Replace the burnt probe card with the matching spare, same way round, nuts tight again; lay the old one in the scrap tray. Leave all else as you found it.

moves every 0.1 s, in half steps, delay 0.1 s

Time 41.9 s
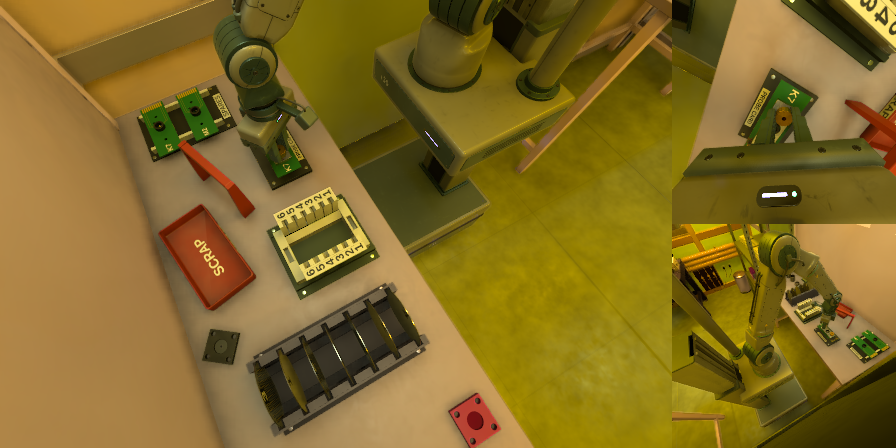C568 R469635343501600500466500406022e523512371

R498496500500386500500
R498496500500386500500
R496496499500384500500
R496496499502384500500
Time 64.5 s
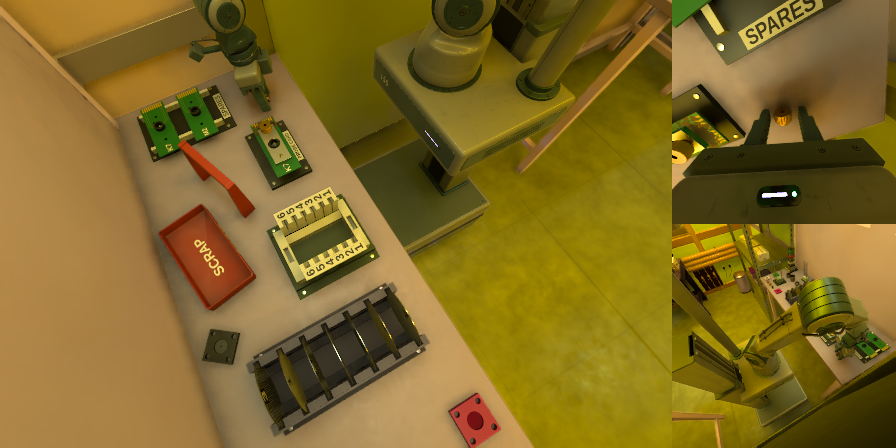C568 R454646388514599502485500599040e497523418

R500494498506498464500
R502492500506500464500
R502492500506500464500
R500494500505500466500
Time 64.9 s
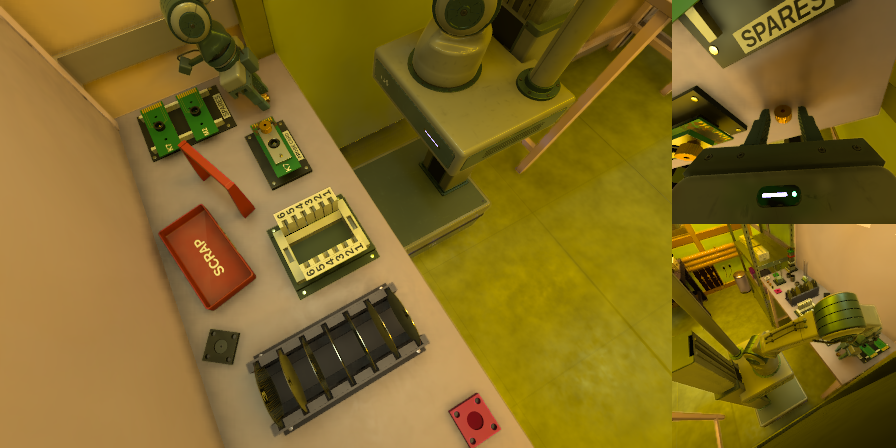C568 R454645387539592506483500599040e488531418

R500494500506500473500
R500496500504500482500
hold
hold
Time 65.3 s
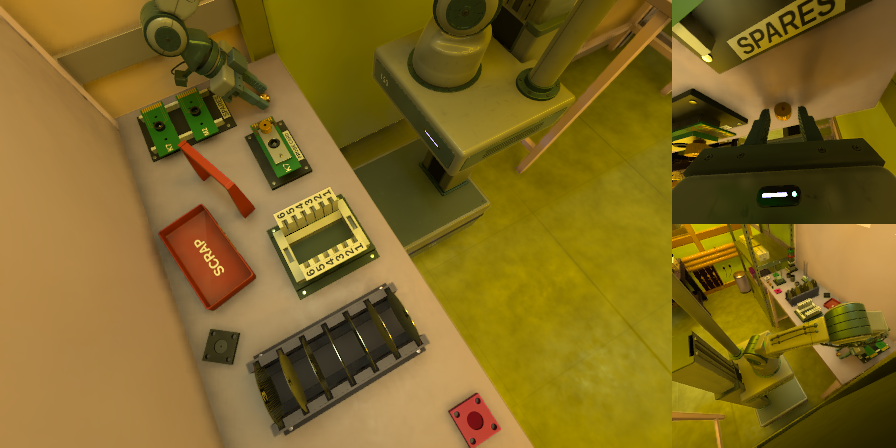C568 R454644387556582510483500599040e481539416

R502502498500504502500
R504506499500508502500
R504510499500508500500
R504512501500506500500
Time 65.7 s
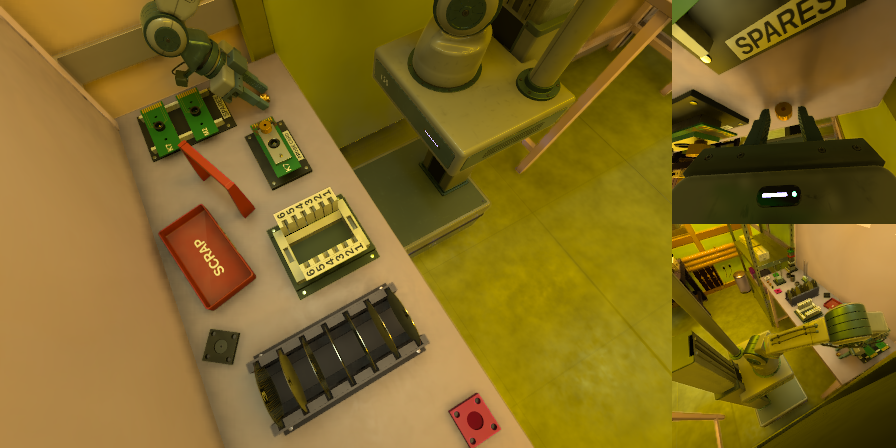C568 R455644387557582508486500599040e481539417

R502510500500504500500
R502506500
hold
R500504500502500500460
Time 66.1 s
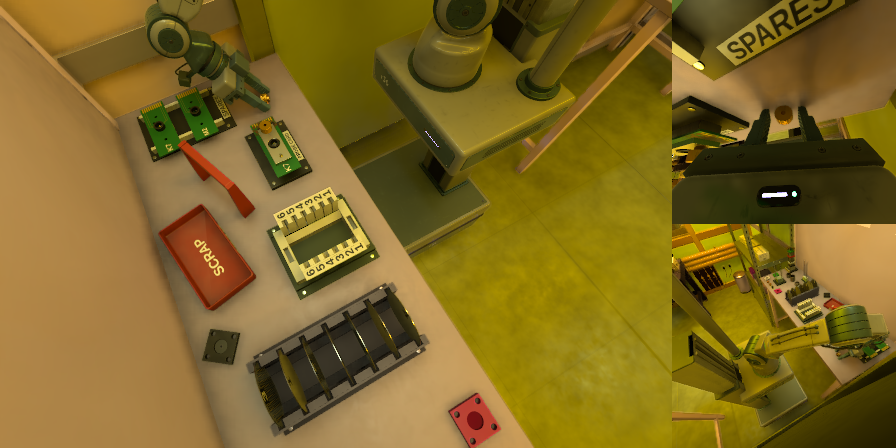C568 R455646387557582506489500599040e480540417

hold
hold
hold
hold
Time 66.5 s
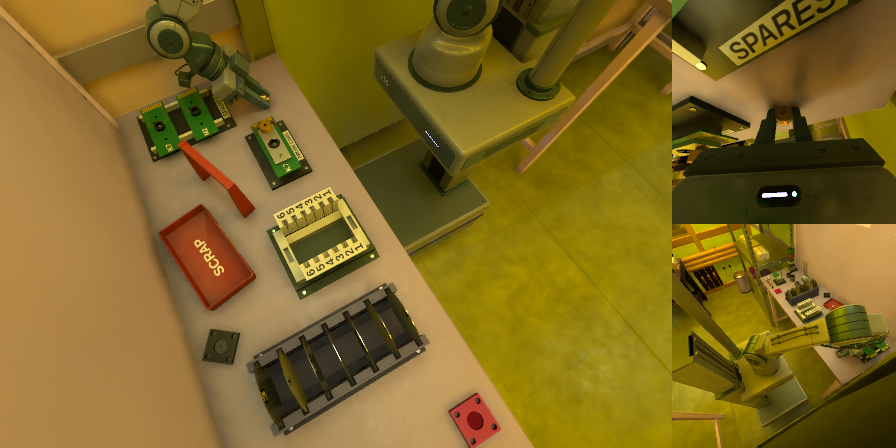C568 R455646387557582506489500599022e480540417

hold
R502488502
R501474504503502503500
R499470506513508513500
R493480511525514524500
R491490514535520535500
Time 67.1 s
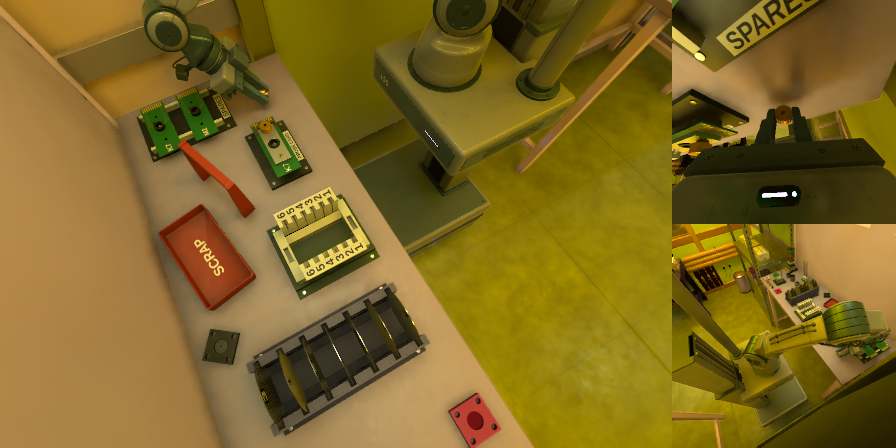C568 R455642388554584508492496600022e483536416

R490496516540524542500
R490498518539526546500
R490498518537526547500
R490496516534526549500
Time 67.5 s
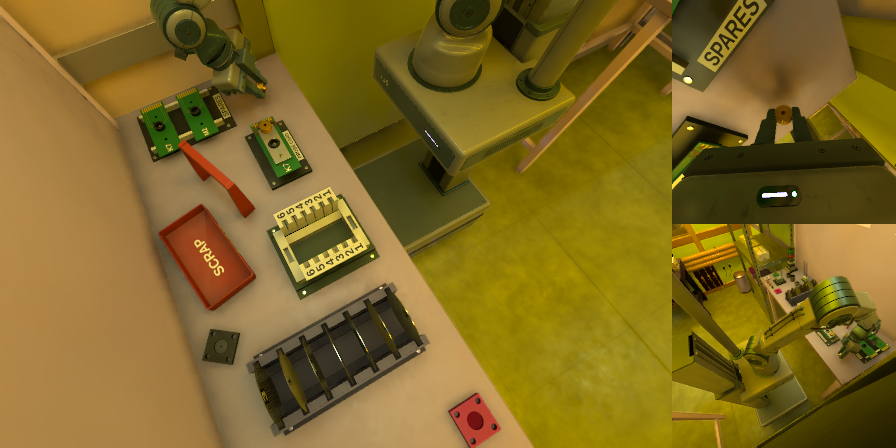C568 R453641391532591525513469594022e491526407

R490496516532528550500
R490496516529528552500
R490496518527526553500
R490494516525526555500
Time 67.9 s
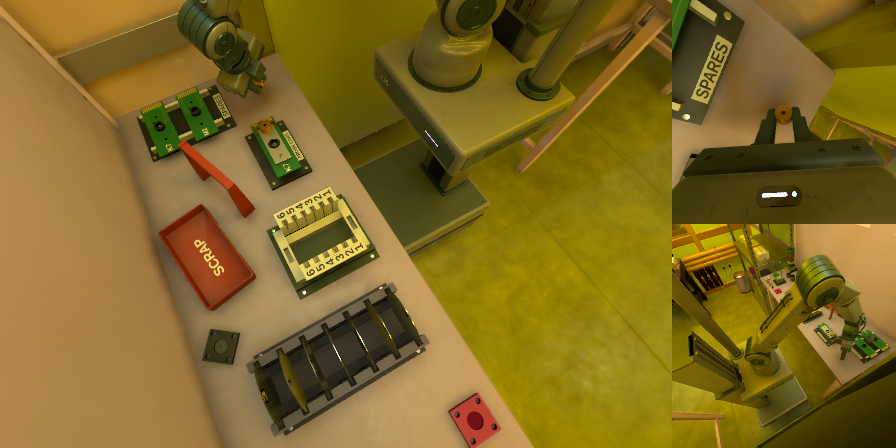C568 R451641395506590543544459580022e499520396

R491494514522524556500
R491496514522524556500
R491496514520522558500
R493498515515520559500
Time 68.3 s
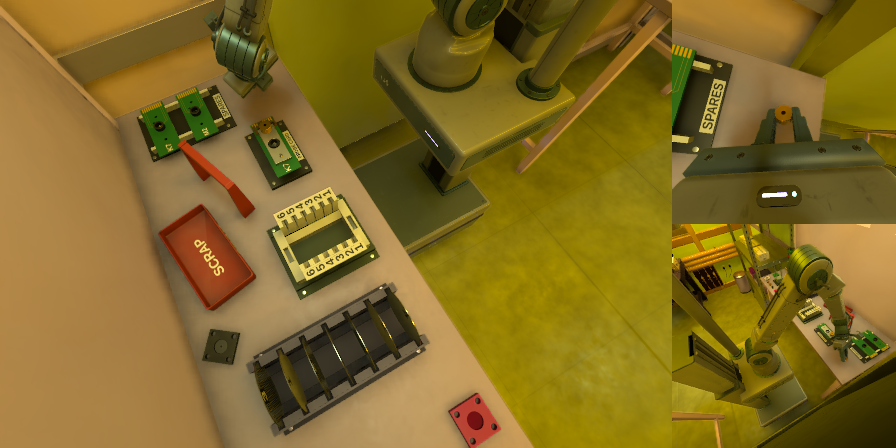C568 R449640399482578559572469563022e503519384

R493500515514518558500
R493506511510514547500
R495514505506508530500
R499510504503504515500
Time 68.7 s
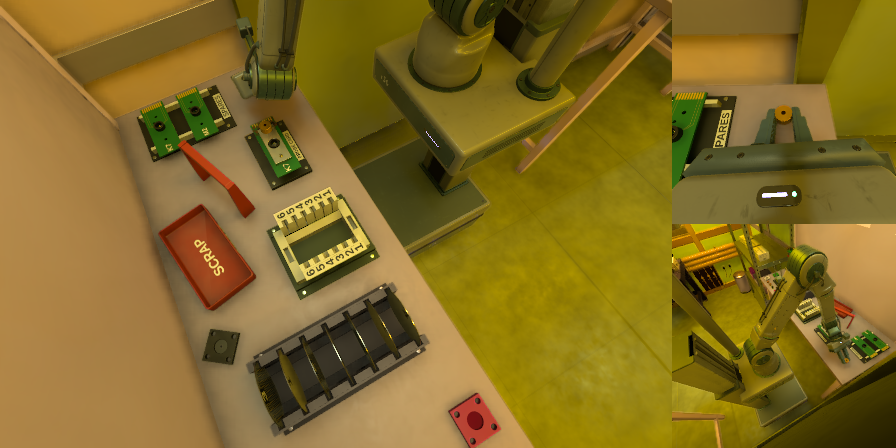C568 R448640402462560570586495551022e503523372

hold
hold
hold
R500508500
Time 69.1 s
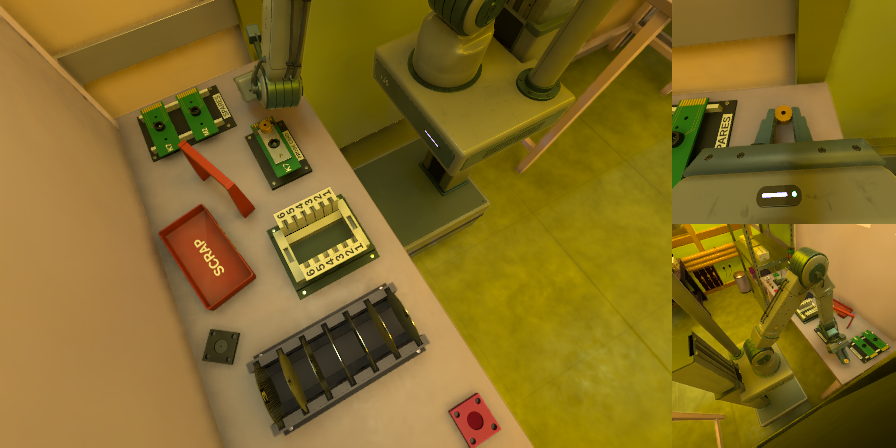C568 R448642402460557572587500549022e502525369

R500514502498502500500
R500516502
R500514500
R500512500
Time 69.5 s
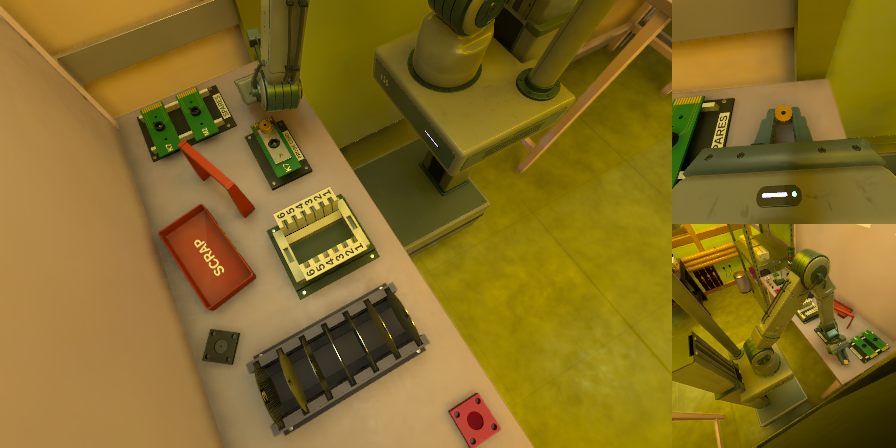C568 R448644403460557572588500548022e500527369

R500508500500500498518
hold
hold
hold
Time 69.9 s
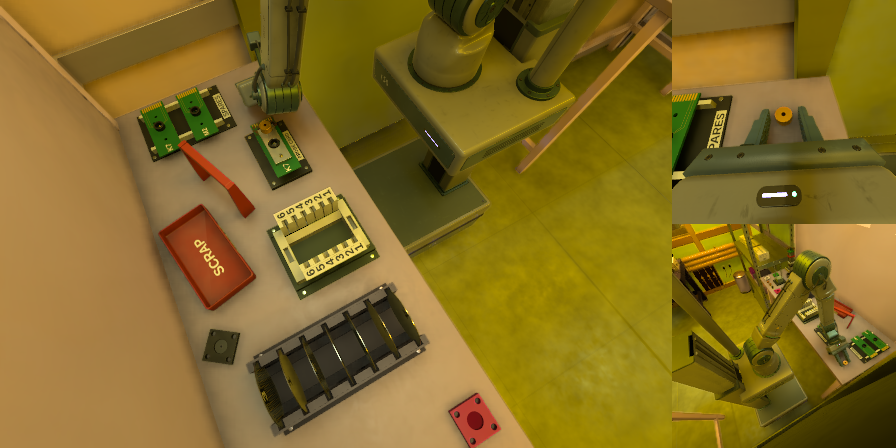C568 R448646403461558572588499548040e499528368

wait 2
R500482500
R500464500500500502500
R502444498494504507500
R504436493487512513500
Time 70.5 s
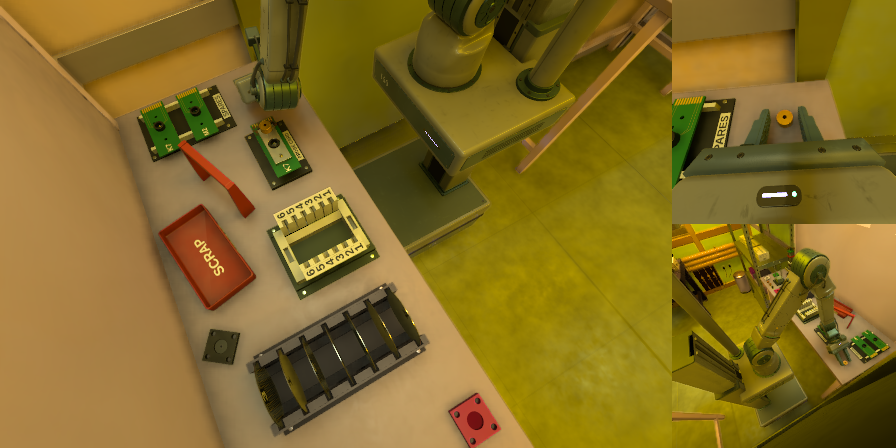C568 R448642403461558572588500548040e501525369

R505436485471530528500
R507444477457548544496
R507458471449560554500
R507474467445566555500
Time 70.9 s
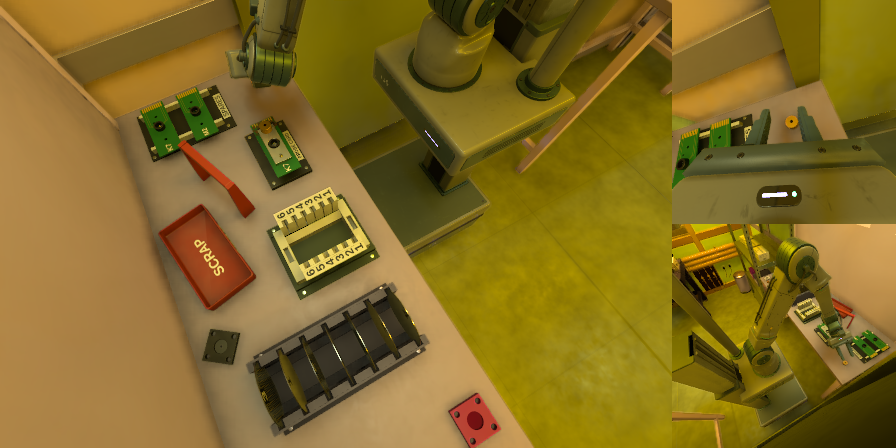C568 R449629400463563568593525527036e512515376

R509488467445570553500
R509494467448572550500
R509498467448576548500
R509500467449578546500
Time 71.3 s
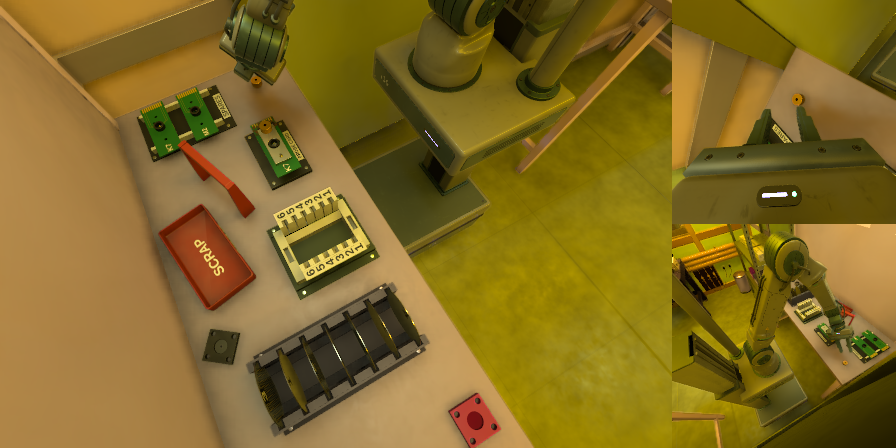C568 R451625392468574559574558466036e519511379

R509502467452580542500
R508502465452582540500
R507504467455586537500
R509504467456588533500
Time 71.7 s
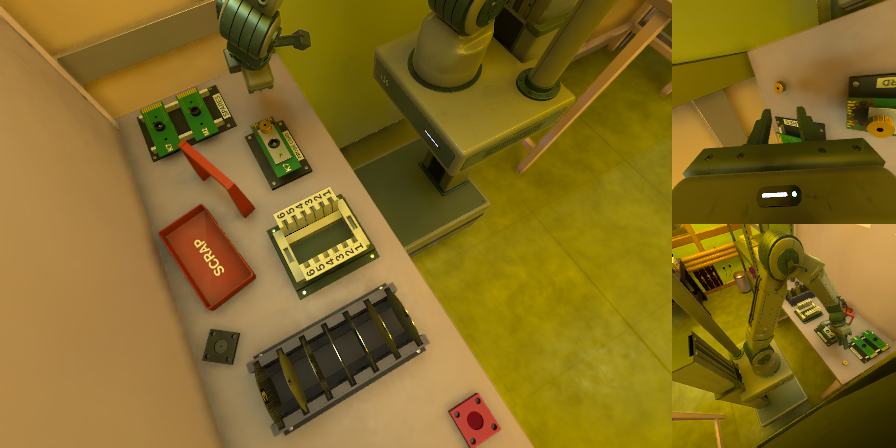C568 R452626385474584547519552417036e522510380

R509504467459590530500
R510502465459590528500
R510502465461592526500
R509502467464594523500
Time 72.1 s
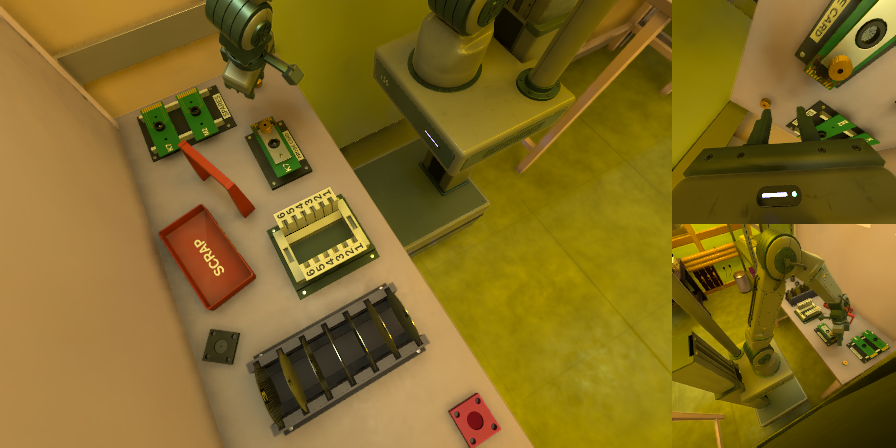C568 R454626378482592535452523415036e523509380

R509502467465596517500
R510502465466596515500
R512502466469598511500
R510502465472598508500
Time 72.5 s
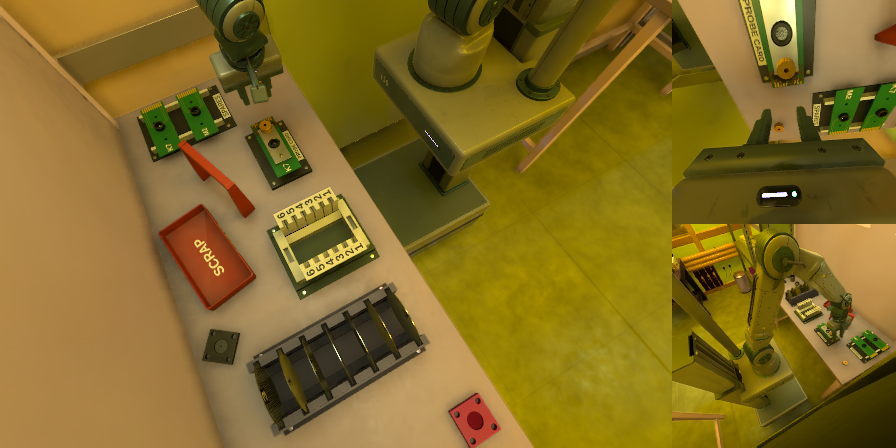C568 R456627371489597522406497465036e524509380

R510502465474600505500
R509504467475600503500
R511504470478592499500
R508504473482580496500
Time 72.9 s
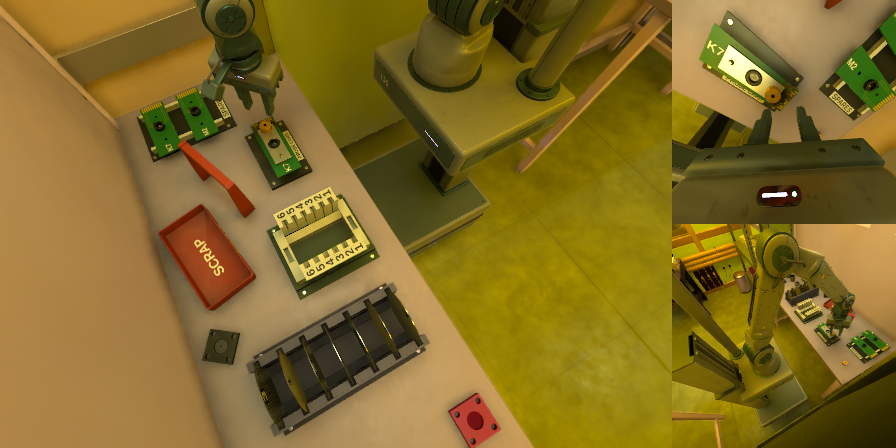C568 R458627363496600509407493537036e524509378

R504508480489558495500
R503510486493536496500
R501508494496516499500
hold
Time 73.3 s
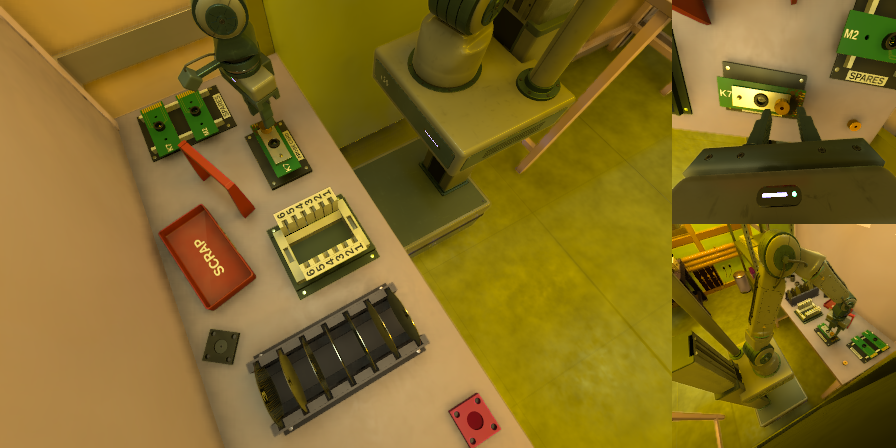C568 R460629359501600500433501574036e522510376

hold
hold
R500508498500488500497
R502518498500478500500
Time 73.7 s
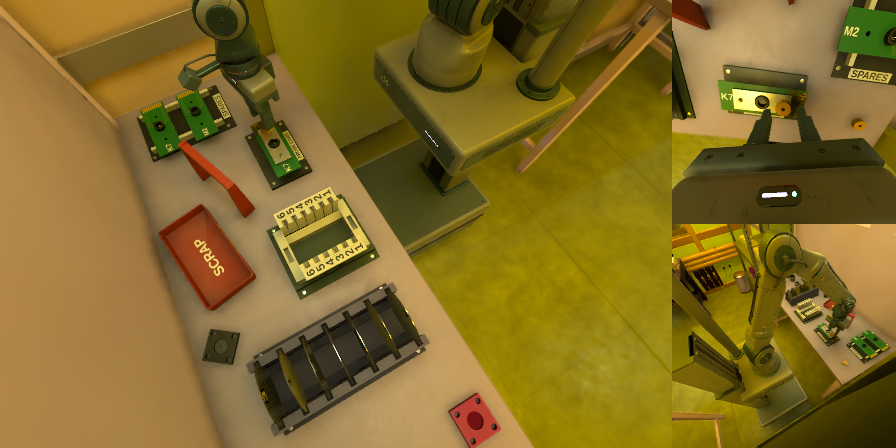C568 R460629359501600499434501575034e522510376

R502528498500480500500
R500530500500490500500
R500522500500496500500
R500512500
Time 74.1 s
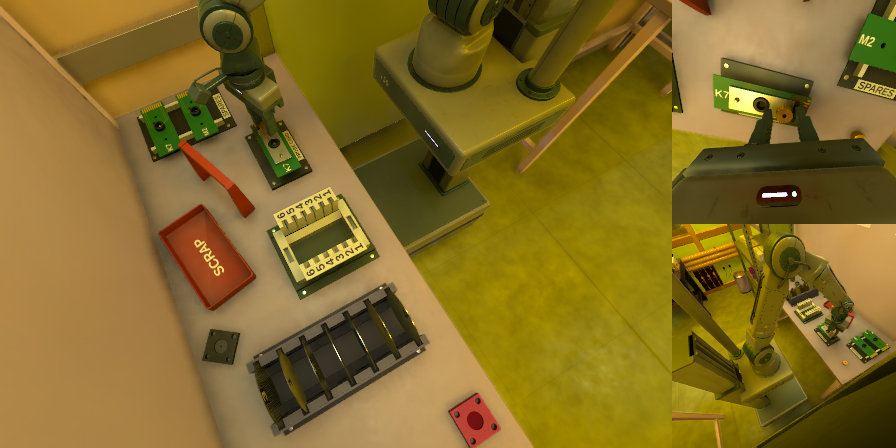C568 R460635358501600500426501567033e519512375

hold
hold
R500498500500500500467
hold
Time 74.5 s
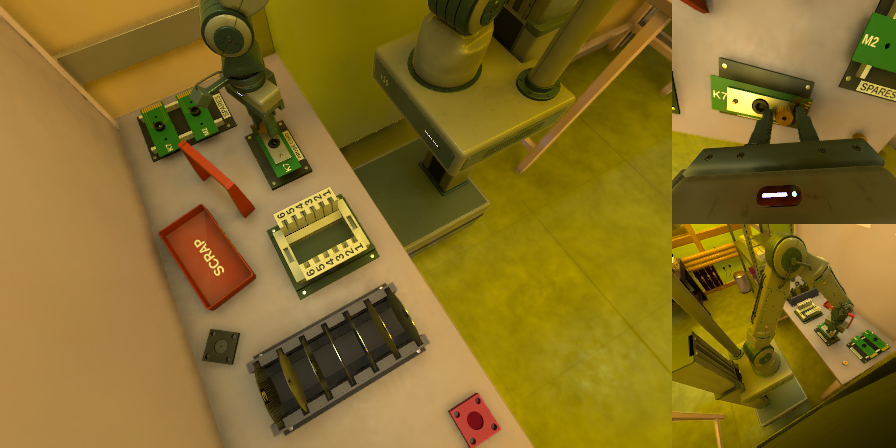C568 R460636358501600500425501567033e519513374

R500500500
hold
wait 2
R500500500500454500500
R500500500500408500500
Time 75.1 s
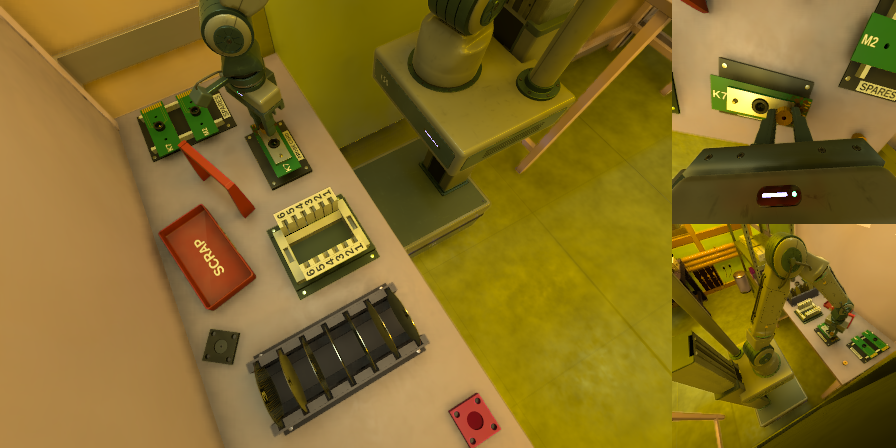C568 R460635358501600500423501564022e519513374

R500500500500386500500
R500500500500384500500
R500500500500384500500e486498534
R500500500500386500500
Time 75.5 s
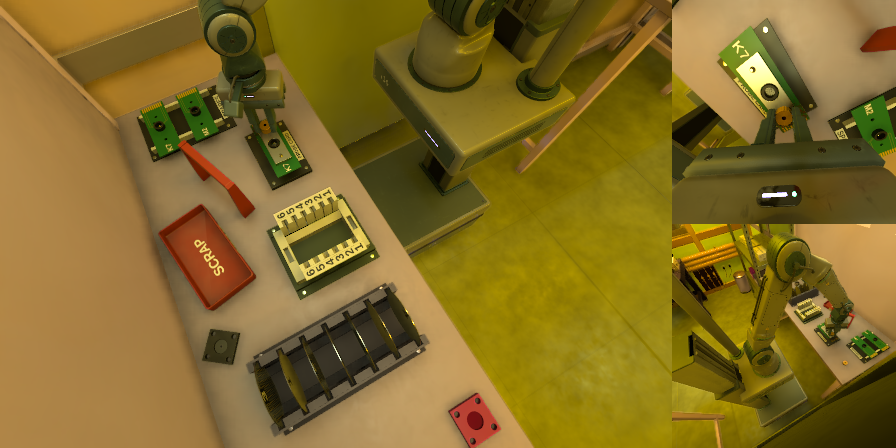C568 R460635358501600500401501488022e517512379

R500500500500386500500
R500500500500384500500
R500500500500384500500
R500500500500384500500
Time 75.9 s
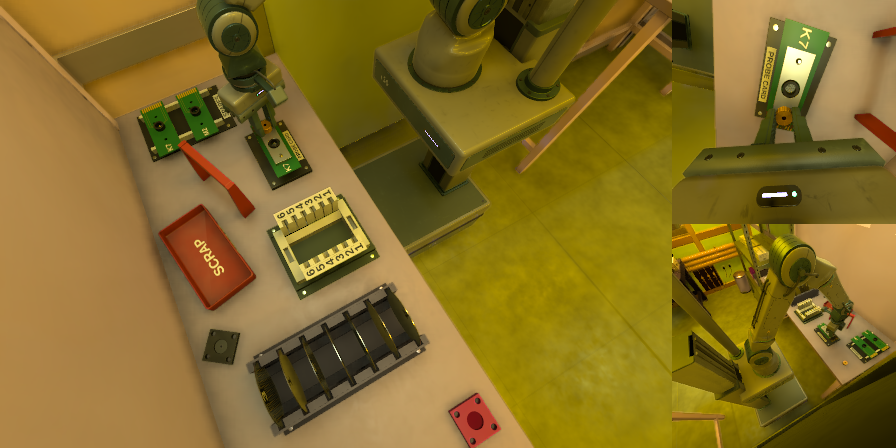C568 R460635358501600499442500418022e514512385

R498500500502384500500
R498500500502386500500
R498500500502386498500
R498502500502384498500e482506533
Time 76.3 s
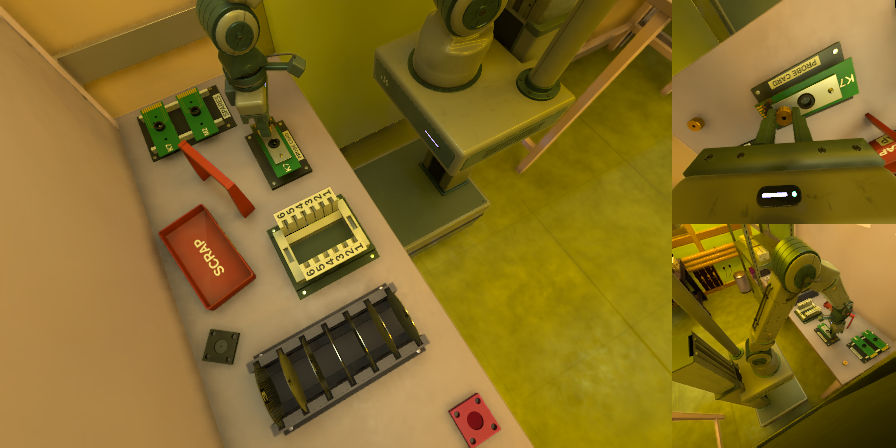C568 R460635358500600499521499402022e512512391

R498502500502384498500
R498502500500384500500
R498502500500386500500
R498502500502386500500
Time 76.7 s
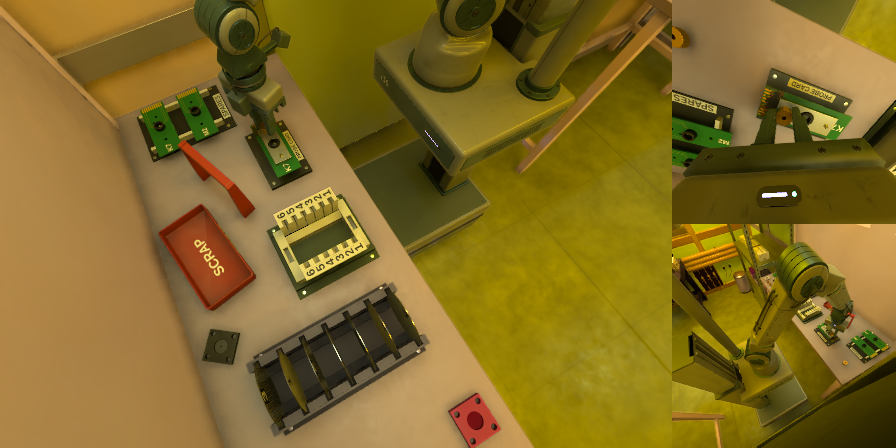C568 R460635358501600499587499451022e509513397

R498502500502384500500
R498502500502384500500
R498502500500384500500e477514538
R498504500500384498500
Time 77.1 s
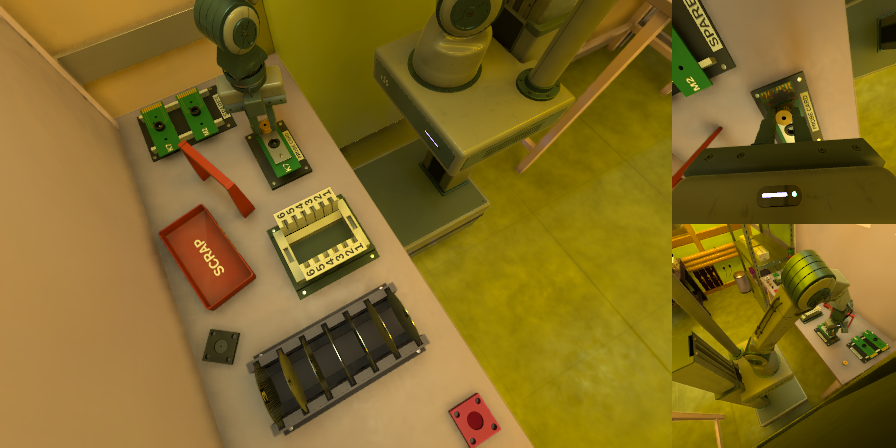C568 R460635358501600499595500532022e506515403

R498504500502384498500
R498504500502386500500
R498504500500386498500
R498504500500384498500e471530545
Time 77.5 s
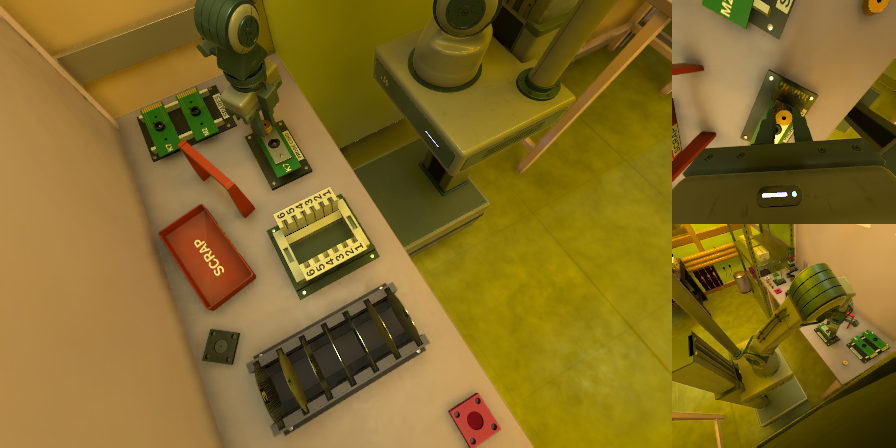C568 R460635358500600500540500592022e501518411

R498504500500384498500
R498504500502392498500
R498504500502432500500
R498504500500474500500
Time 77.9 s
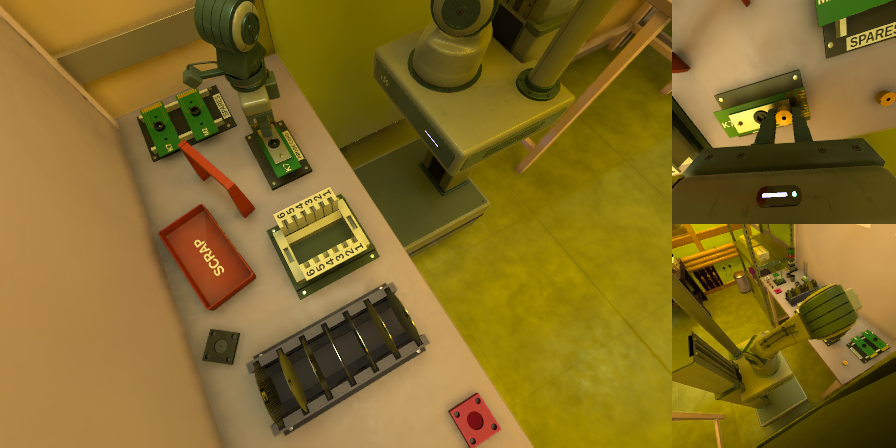C568 R460634358501600499463501593022e496524420

hold
hold
R498506500500548500511
R498506500500594500500
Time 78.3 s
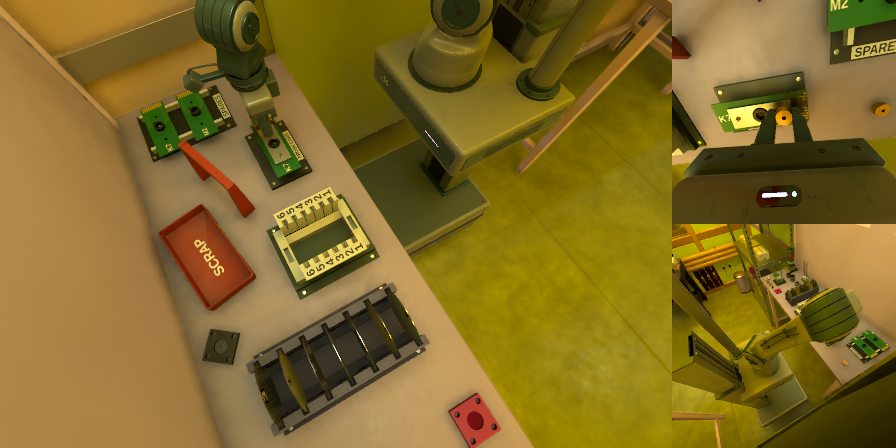C568 R460634358501600499461501592023e496524421

R500504498500614500500
R502498500500614502500
R502498502500616502500
R500500500500616500500
